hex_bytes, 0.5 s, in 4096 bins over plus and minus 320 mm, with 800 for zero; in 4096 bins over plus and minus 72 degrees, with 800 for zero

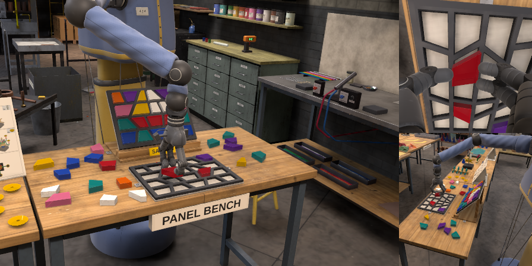R -61 636 1360, -1 100 1, -48 -2 88, 39, tips 0 -32 159, 15 30 160, -15 30 160. Base. Camera 693, 2 34 94, 100 -6 0

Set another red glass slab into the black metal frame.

7FE7FA882800800800D78800800800800800800800800800800800800
